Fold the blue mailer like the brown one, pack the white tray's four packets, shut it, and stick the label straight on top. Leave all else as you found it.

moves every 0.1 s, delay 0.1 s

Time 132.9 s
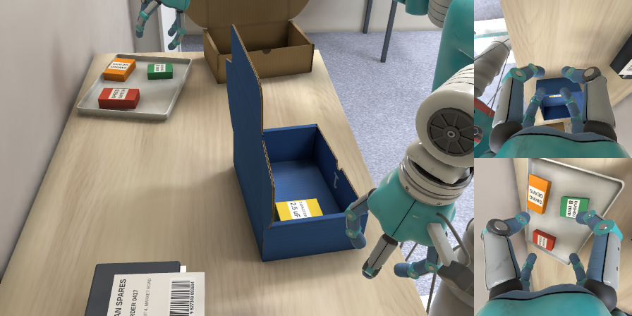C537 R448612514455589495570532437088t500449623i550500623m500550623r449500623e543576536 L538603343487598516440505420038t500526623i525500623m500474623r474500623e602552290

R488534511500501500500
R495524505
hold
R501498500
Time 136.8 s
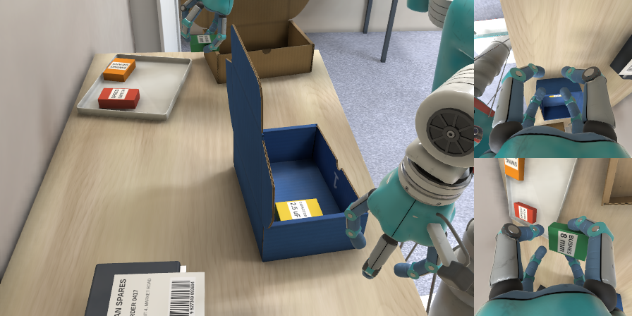C537 R482605490455589494573533440050t500473621i537500623m500537623r476500620e554570547 L538603343487598516440505420038t500526623i525500623m500474623r474500623e602552290

R541497471500498500500e504494502
R540497471e501493499
R538498469
R535498467499499499500
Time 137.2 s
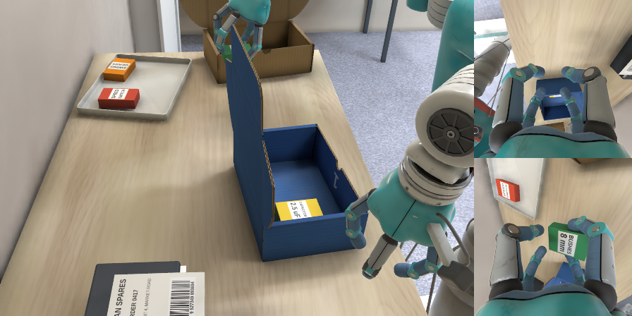C537 R497605478454589493573533441050t500473621i537500623m500537623r476500620e554568546 L538603343487598516440505420038t500526623i525500623m500474623r474500623e602552290

R530499465499498499500
R526499463
R522500460500499500500
R518500457
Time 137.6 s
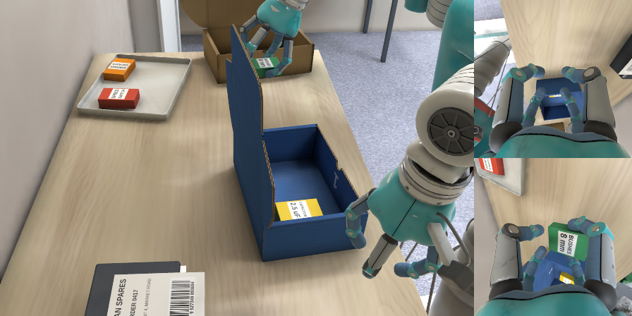C537 R509605462455589492575532442050t500473621i537500623m500537623r476500620e545569537 L538603343487598516440505420038t500526623i525500623m500474623r474500623e602552290

R514501455
R511502453
R508502452
R506502452e481498451
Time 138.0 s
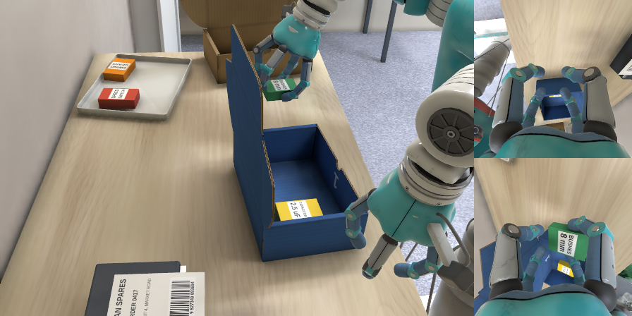C537 R514607442455589492575532442050t500473621i537500623m500537623r476500620e533571517 L538603343487598516440505420038t500526623i525500623m500474623r474500623e602552290

R506502452e486497451
R507503452e489501450
R505510459
R503518469
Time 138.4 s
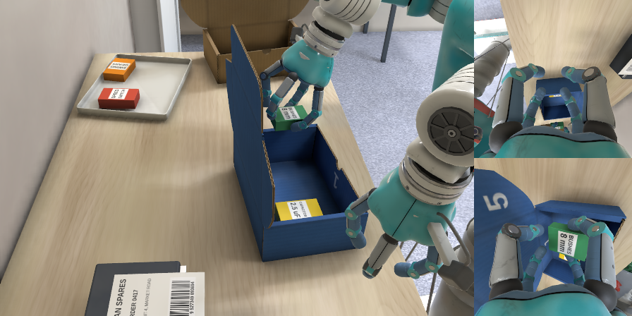C537 R516611420456589492575532442050t500473621i537500623m500537623r476500620e528571497 L538603343487598516440505420038t500526623i525500623m500474623r474500623e602551290

R501525481
R500531490
R500536496
R499536498
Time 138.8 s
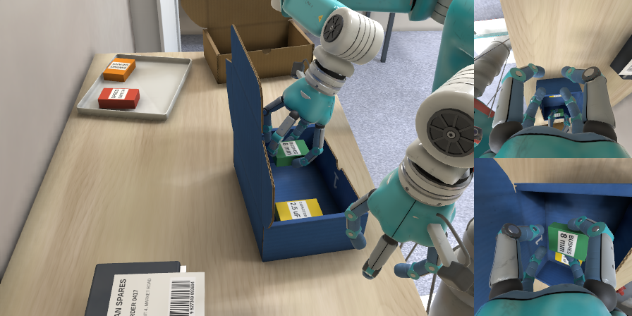C537 R516624415455589492575532442050t500473621i537500623m500537623r476500620e527579491 L538603343487598516440505420038t500526623i525500623m500474623r474500623e602551290

R500528499
R501517500i486500497
Rt500496501i491500498m500491498r495500501
R500498501t500488502i501500500m500501500r486500503
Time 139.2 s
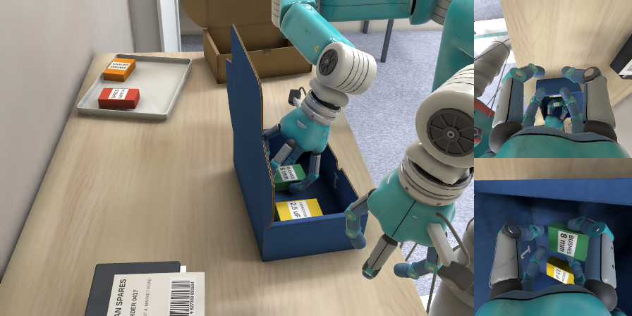C537 R516633415455589492575532442051t500473621i537500623m500537623r475500620e527585491 L538603343487598516440505420038t500526623i525500623m500474623r474500623e602551290

Rt500483502i507500500m500508500r480500503
Rt500486501i508500500m500508500r483500502
R501498500i507500500m500508500
Ri504500500m500503500
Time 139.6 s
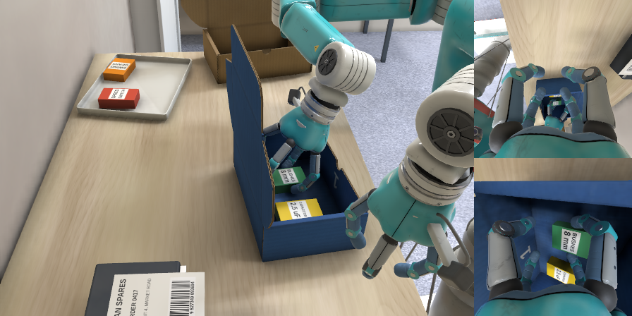C537 R515632415455589492575532442076t500456623i545500623m500545623r456500623e527584491 L538603343487598516440505420038t500526623i525500623m500474623r474500623e602551290

Ri501500500
Rt500499500
R501495501
R502477502
R503457503
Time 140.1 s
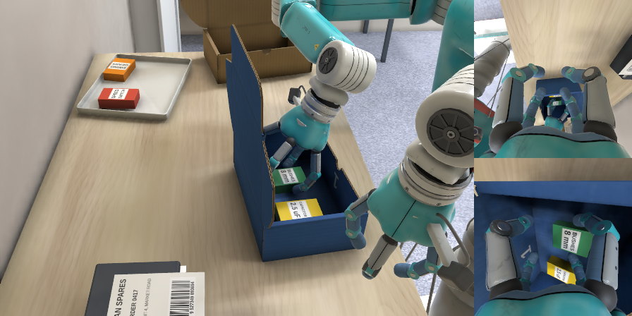C537 R516628415455589492575532442078t500455623i546500623m500546623r455500623e527582491 L538603343487598516440505420038t500526623i525500623m500474623r474500623e602551290

R503452507
R502457514
R499470528
R497482540
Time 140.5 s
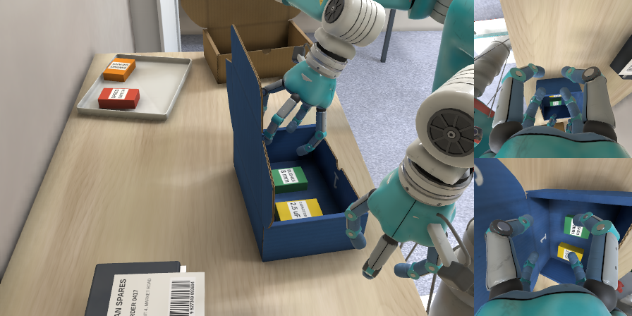C537 R516611422455589492575532442078t500455623i546500623m500546623r455500623e528572498 L538603343487598516440505420038t500526623i525500623m500474623r474500623e602551290

R496490548
R496492551
R495493551
R495493551
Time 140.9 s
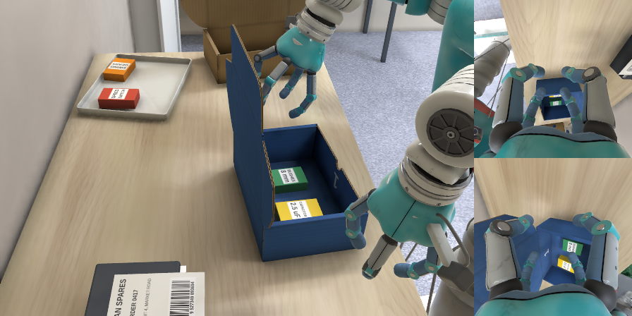C537 R514607444455589492575532442078t500455623i546500623m500546623r455500623e534571520 L538603343487598516440505420038t500526623i525500623m500474623r474500623e602551290

R494493551
R492493549t500496500i504500500m500504500r496500500
R487494544500501502500t500487500i512500500m500512500r487500500
R480495540500502503500t500479500i520500500m500520500r479500500
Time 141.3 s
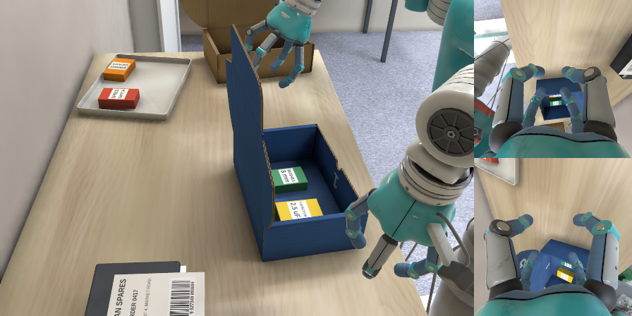C537 R509605465454588492574533442086t500450623i549500623m500549623r451500623e547569540 L538603343487598516440505420038t500526623i525500623m500474623r474500623e602551290

R471496534501503505500t500476500i525500499m500525499r474500499
R464497530501504506500t500481498i521500497m500521497r479500497
R460498527500505507500
R458498525500505508500t500495498
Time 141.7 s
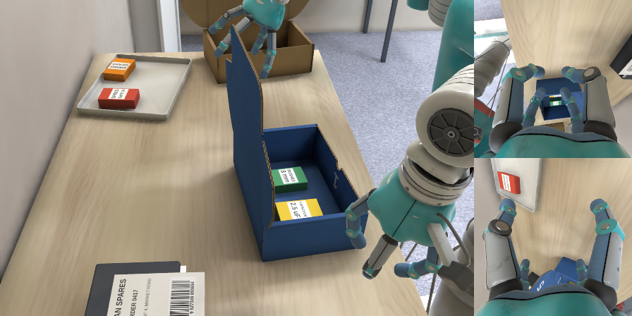C537 R491604480445584495567540437126t500425622i575500621m500575621r425500621e554569547 L538603343487598516440505420038t500526623i525500623m500474623r474500623e602551290

R457498525500505508500
R457498524500505508500i501500500
R458498524500505508500
R459498524500505508500
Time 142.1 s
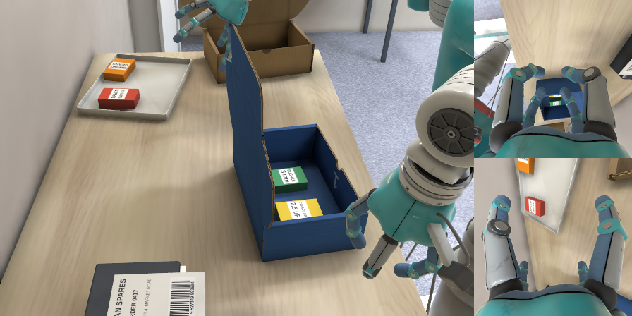C537 R474604490437578499558546433126t500423621i577500621m500576621r424500621e553571547 L538603343487598516440505420038t500526623i525500623m500474623r474500623e602551290

R459498524500505508500e494505495
R458498524500505508500e492505493
R458498524500505508500e490506491
R459498524500506508500
